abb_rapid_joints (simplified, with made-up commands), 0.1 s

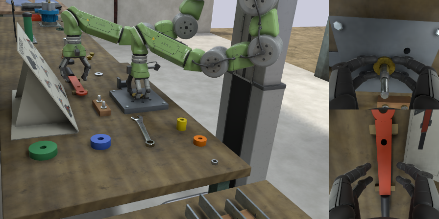R joints 19 13 48 47 131 140 108, 557 -347 932, 0 7 -100, 100 0 0, 56, tips 18 -36 146, 18 36 146, -18 36 146, -18 -36 146. L joints -48 -17 71 52 49 -134 10, 356 -110 909, 1 0 -100, -3 100 0, 28, tips 18 23 129, 18 -21 130, -18 -22 130, -18 22 130. Torso joints 755. Base. Camera 821 1112 1424, -40 -83 -39, -91 41 7
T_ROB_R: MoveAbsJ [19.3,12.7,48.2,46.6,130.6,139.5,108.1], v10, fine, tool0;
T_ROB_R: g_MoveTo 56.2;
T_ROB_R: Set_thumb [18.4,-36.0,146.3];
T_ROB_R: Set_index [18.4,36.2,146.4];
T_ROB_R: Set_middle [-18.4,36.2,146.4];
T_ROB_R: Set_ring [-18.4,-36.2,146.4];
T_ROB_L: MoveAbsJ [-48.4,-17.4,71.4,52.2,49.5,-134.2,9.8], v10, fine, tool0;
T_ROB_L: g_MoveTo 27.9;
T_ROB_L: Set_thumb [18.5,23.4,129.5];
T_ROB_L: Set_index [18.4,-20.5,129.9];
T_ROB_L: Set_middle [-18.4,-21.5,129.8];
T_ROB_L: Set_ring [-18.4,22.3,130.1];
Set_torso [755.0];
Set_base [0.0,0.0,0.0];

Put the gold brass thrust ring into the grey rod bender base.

T_ROB_R: MoveAbsJ [19.3,13.0,47.3,46.8,131.2,138.7,108.7], v40, fine, tool0;
T_ROB_R: g_MoveTo 55.2;
T_ROB_R: Set_thumb [18.4,-35.0,146.3];
T_ROB_R: Set_index [18.4,35.7,146.5];
T_ROB_R: Set_middle [-18.4,35.7,146.5];
T_ROB_R: Set_ring [-18.4,-35.7,146.5];
T_ROB_L: g_MoveTo 13.2;
T_ROB_L: Set_thumb [18.4,18.9,127.5];
T_ROB_L: Set_index [18.4,-11.7,125.7];
T_ROB_L: Set_middle [-18.4,-13.7,127.0];
T_ROB_L: Set_ring [-18.4,12.4,125.8];
